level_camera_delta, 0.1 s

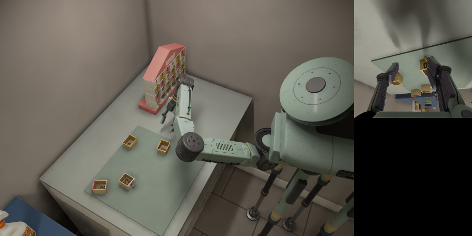R -62 1163 937, -36 88 -32, 67 1 -74, 64. Base. Camera 1255, -1 76 65, 100 1 0

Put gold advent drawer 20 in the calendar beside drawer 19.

R499500480501482498500 B500500500
